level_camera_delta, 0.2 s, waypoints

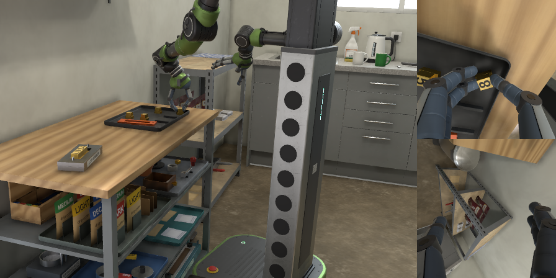R 97 283 2039, -53 64 56, -82 -54 -18, 126, tips 0 -75 146, 12 74 147, -12 74 147. L -107 417 1887, 3 100 0, 99 -3 -11, 17, tips 0 14 145, 12 -23 147, -12 -18 145. Base. Camera 450, 1 28 96, 100 -4 0

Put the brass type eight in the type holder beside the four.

R500500500t500500500i500500500m500500500 L499489500500500500485t500492497i500500500m500511496 B500500500
